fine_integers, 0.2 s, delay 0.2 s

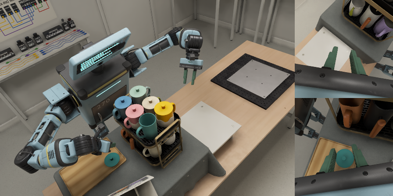R 408 -199 368, -28 52 -81, 88 47 -1, 40. L 477 308 453, 24 -52 -82, -91 -42 0, 31. Base. Camera 1081 -349 1237, -61 38 -69, 65 74 -16
40783,-19921,36765,-13251,-22003,-4209,3982,47711,30841,45262,22952,-14652,7270,3123,0,0,0

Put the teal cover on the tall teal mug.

39854,-21907,30532,-12814,-22452,-3863,3982,47709,30863,45282,22955,-14654,7266,3123,-1,13,0
